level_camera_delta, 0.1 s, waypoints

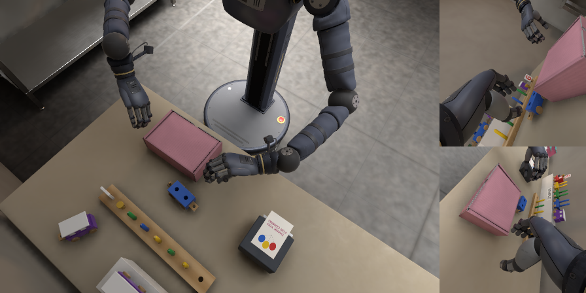R -266 761 512, -30 94 -13, 66 11 -74, 70, tips 15 4 124, 21 89 126, 4 89 125, -12 90 122, -27 91 108. L -10 784 301, -68 67 -30, 73 65 -20, 36, tips 15 -21 124, 21 -72 126, 4 -73 125, -12 -73 122, -27 -75 109. Base. Camera 898, 1 89 46, 100 -1 0

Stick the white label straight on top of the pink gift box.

R501501500500500500499t499501500i500500500m500500500r500500500l500500500 L580510480506471518501t500500500i500499500m500500500r500500500l500500500 B500500500
